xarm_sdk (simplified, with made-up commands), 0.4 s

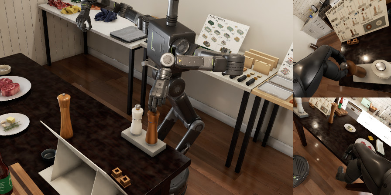R 372 -399 302, -16 19 -97, 76 64 0, 15, tips 17 26 107, 18 68 107, 6 44 74, -10 40 66, -21 39 60. L 321 473 239, 0 0 -100, -70 -71 0, 17, tips 15 -29 124, 24 -62 126, 7 -61 125, -10 -40 59, -21 -40 54. Base. Camera 941 1566 1056, -40 -76 -52, -90 43 7
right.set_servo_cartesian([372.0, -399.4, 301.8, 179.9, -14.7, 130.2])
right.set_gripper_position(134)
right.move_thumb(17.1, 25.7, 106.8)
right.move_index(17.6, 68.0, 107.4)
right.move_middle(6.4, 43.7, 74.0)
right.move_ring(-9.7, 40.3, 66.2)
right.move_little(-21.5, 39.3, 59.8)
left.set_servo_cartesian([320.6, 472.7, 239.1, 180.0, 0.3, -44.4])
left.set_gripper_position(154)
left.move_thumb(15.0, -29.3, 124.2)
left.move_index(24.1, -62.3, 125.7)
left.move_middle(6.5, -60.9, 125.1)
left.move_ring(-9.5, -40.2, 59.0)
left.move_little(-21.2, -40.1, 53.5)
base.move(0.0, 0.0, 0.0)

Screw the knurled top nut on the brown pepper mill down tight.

right.set_servo_cartesian([370.1, -399.5, 302.3, 179.9, -14.6, 130.2])
right.set_gripper_position(136)
right.move_thumb(17.2, 25.7, 106.9)
right.move_index(17.6, 68.1, 107.4)
right.move_middle(6.4, 43.8, 73.8)
right.move_ring(-9.6, 40.3, 66.3)
right.move_little(-21.2, 39.4, 59.4)
left.set_servo_cartesian([317.8, 471.5, 239.1, 180.1, -0.2, -87.2])
left.set_gripper_position(22)
left.move_thumb(17.0, -46.2, 119.2)
left.move_index(22.1, -52.7, 122.7)
left.move_middle(5.5, -53.9, 122.1)
left.move_ring(-10.0, -41.6, 56.3)
left.move_little(-21.2, -41.0, 51.6)
base.move(-0.1, -0.1, 0.0)
